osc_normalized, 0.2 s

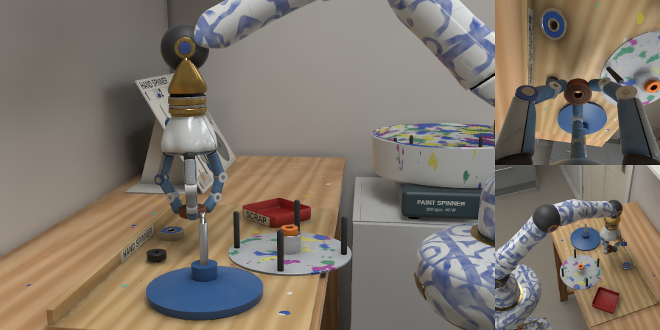R 580 -18 90, -1 1 -100, -93 38 1, 38, tips 0 -26 146, 23 14 146, -24 14 146. Camera 436 918 351, 6 -98 -20, -100 -5 -2

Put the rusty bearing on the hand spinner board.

[0.028, -0.139, -0.206, 0.015, -0.003, 0.127, 0.68, 0.000, 0.000, 0.000, 0.000, 0.000, 0.000, 0.000, 0.000, 0.000]
